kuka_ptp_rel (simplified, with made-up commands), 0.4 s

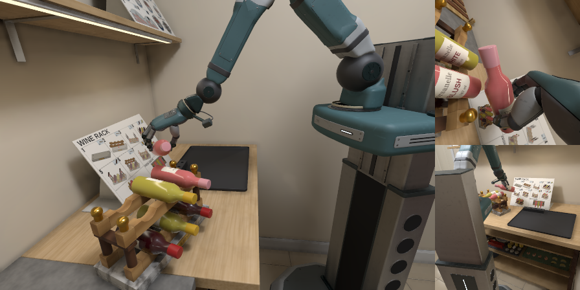R joints 8 36 115 -23 -23, 656 -81 230, 27 -28 -92, 96 19 23, 44, tips 15 18 124, 21 76 125, 4 76 125. Torso joints 772. Base. Camera 561 595 462, -12 -93 -34, -99 15 -4

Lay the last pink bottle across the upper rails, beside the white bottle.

PTP_REL {A1 -7.47, A2 -0.81, A3 -2.57, A4 4.01, A5 -11.16}
GRIP(28.3)
